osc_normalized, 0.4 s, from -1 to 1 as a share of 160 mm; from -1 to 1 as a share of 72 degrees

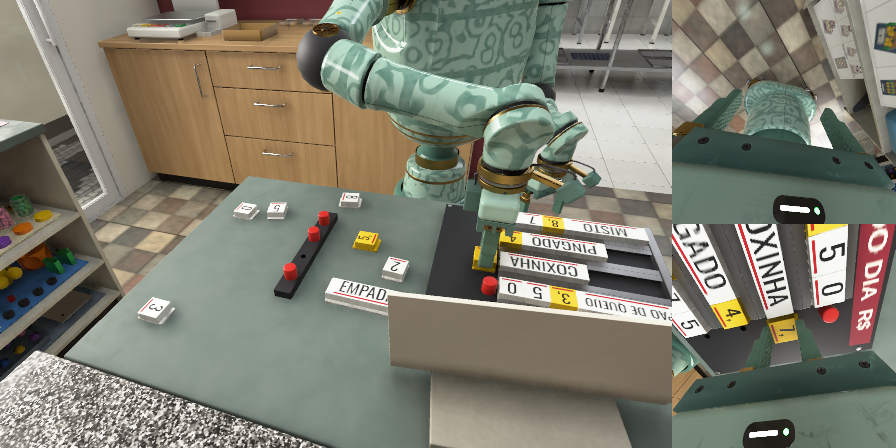R 530 -311 899, 0 0 -100, 71 -70 0, 33. L 345 44 733, 0 0 -100, 0 -100 0, 110. Base. Camera 880 -706 1312, -75 31 -58, 42 91 -6

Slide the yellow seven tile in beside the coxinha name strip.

[0.072, 0.075, -0.012, 0.000, 0.000, 0.000, 1.00, 0.000, 0.000, 0.000, 0.000, 0.000, 0.000, -1.00, 0.000, 0.000, 0.000]
